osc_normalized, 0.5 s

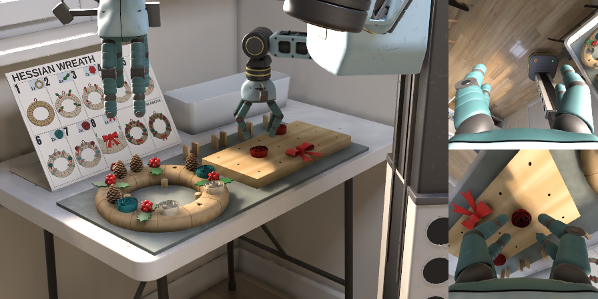R 178 -430 104, 0 1 -100, 100 7 0, 45, tips 19 -31 131, 19 31 131, -19 31 131, -19 -30 131. L 427 306 443, 0 0 -100, 0 -100 0, 112, tips 19 66 131, 19 -66 131, -19 -66 131, -19 66 131. Base. Camera 342 1297 754, -4 -93 -37, -100 5 -1

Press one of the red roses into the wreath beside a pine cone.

[-0.005, -0.007, -0.040, -0.002, 0.005, -0.012, 0.19, 0.000, 0.000, 0.000, 0.000, 0.000, 0.000, 0.000, 0.000, 0.000, 0.000, 0.000, 0.000, 0.002, 0.001, -0.001, 0.000, 0.000, 0.000, -1.00, 0.000, 0.000, 0.000, 0.000, 0.000, 0.000, 0.000, 0.000, 0.000, 0.000, 0.000, 0.000, 0.000, 0.000, 0.000]
